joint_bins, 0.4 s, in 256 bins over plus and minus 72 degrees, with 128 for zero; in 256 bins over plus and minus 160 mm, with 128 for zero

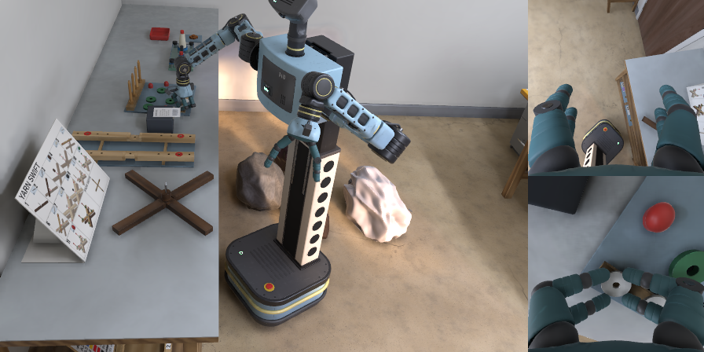R joints 96 119 -128 101 -101 58 -107, 202 -575 9, 0 0 -100, 7 -100 0, 13, tips 19 -14 109, 19 15 109, -19 15 109, -19 -15 109. L joints 129 91 -89 114 -97 109 -23, 402 470 436, 42 24 -88, 73 -67 16, 112, tips 19 66 131, 19 -66 131, -19 -66 131, -19 66 131. Torso joints 756. Base. Camera 1076 1237 1196, -48 -63 -61, -83 56 7

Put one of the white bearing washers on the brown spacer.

126 136 145 141 128 145 131 0 128 128 128 128 128 128 128 128 128 128 128 128 128 128 128 128 128 128 128 255 128 128 128 128 128 128 128 128 128 128 128 128 130 128 128 128
